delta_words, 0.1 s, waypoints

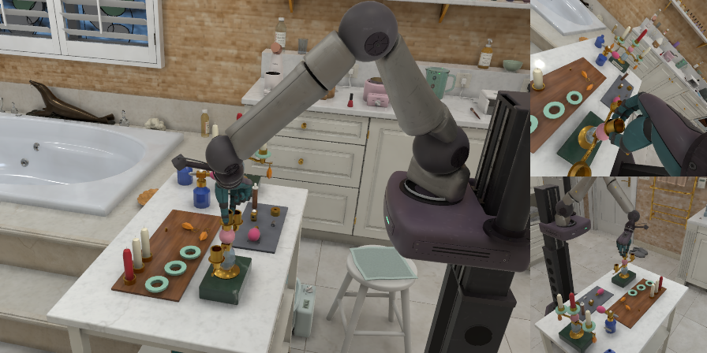R -67 571 956, 0 100 0, 10 -1 99, 20, tips 14 29 124, 24 64 125, 6 64 125, -10 40 64, -21 39 57. Base. Camera 1602, 2 44 90, 100 -4 0

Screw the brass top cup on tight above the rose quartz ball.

R away 1 cw 10 close 15t503528489i498487496m499487494r500500497l501501498 B500500500
